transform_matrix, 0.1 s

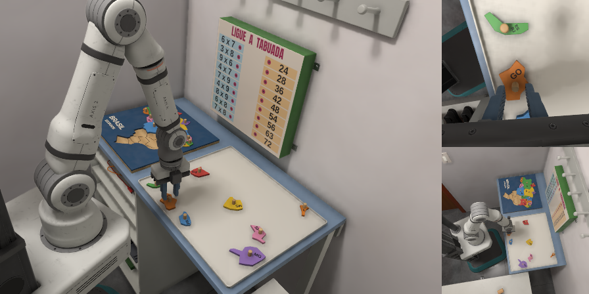R 351 -81 804, 0 0 -100, 92 -39 0, 30. Camera -298 -617 1580, 71 41 -57, 56 -82 10
matrix: 0.394 0.919 0.001 0.351 0.919 -0.394 -0.004 -0.081 -0.003 0.002 -1.000 0.804; gripper: 0.030

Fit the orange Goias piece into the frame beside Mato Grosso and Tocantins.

matrix: 0.394 0.919 0.001 0.351 0.919 -0.394 -0.004 -0.081 -0.003 0.003 -1.000 0.790; gripper: 0.000
